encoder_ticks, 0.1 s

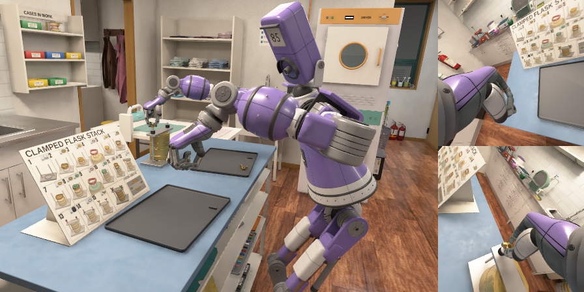R joints 113 39 -75 47 89 -64 -16, 697 -308 212, 0 0 -100, 93 37 0, 5, tips 15 33 124, 16 60 125, 7 45 62, -11 43 56. L joints 145 86 -107 116 73 -75 43, 467 392 244, 0 0 -100, -98 -21 0, 0, tips 17 -39 106, 19 -51 108, 7 -43 68, -10 -41 61. Torso joints 450. Base. Camera 386 1146 536, -1 -96 -28, -100 0 4
3336,2489,1193,2579,3064,1316,1866,5,15,33,124,16,60,125,7,45,62,-11,43,56,3700,3026,833,3366,2883,1199,2539,0,17,-39,106,19,-51,108,7,-43,68,-10,-41,61,450,0,0,2048

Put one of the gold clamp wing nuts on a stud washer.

3334,2491,1193,2583,3061,1319,1868,0,16,47,119,18,46,120,7,45,62,-11,43,56,3699,3026,833,3366,2883,1199,2539,0,18,-41,105,20,-49,106,7,-43,69,-10,-41,61,450,0,0,2048
